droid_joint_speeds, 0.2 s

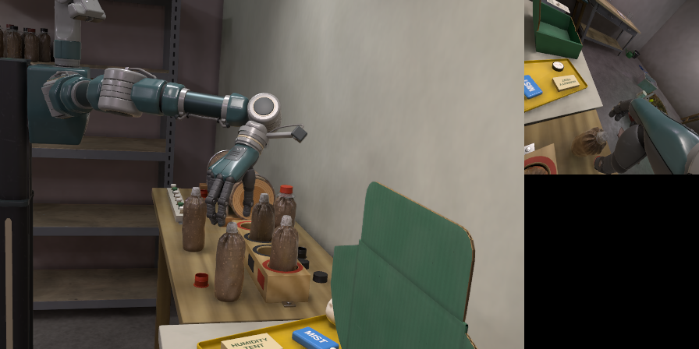R joints 110 66 -122 46 -109 102 -66, 426 -696 178, 0 1 -100, -76 -65 0, 75, tips 15 2 124, 24 91 125, 6 92 125, -10 40 66, -21 39 59. Torso joints 734. Base. Camera 201 -1799 489, 24 95 -20, 97 -23 7

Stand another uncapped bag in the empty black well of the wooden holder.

[0.01, 0.01, 0.00, 0.02, 0.00, 0.00, 0.01, 0.21, 0.000, 0.000, 0.000, 0.000, 0.000, 0.000, 0.000, 0.000, 0.000, 0.000, 0.000, 0.000, 0.000, 0.000, 0.000, 0.000, 0.000, 0.000, 0.00]
